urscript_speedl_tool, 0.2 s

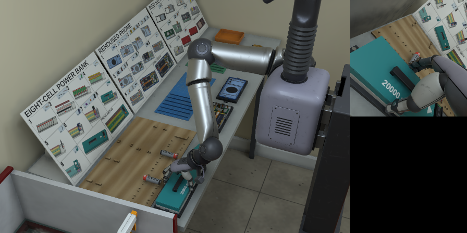R -2 1032 984, -1 100 -1, -91 0 41, 72, tips 13 -2 104, 20 83 105, 5 83 105, -8 36 47. Base. Camera 1065, -1 61 79, 100 1 0

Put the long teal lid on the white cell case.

speedl(in_tool([0.000, 0.000, 0.000, 0.00, 0.00, 0.00]), a=5)
rq_move(18)
set_thumb([0.000, -0.067, 0.000])
set_index([0.001, 0.038, -0.003])
set_middle([0.000, 0.037, 0.000])
set_ring([0.000, 0.000, 0.000])
set_base([0.000, 0.000, 0.00])
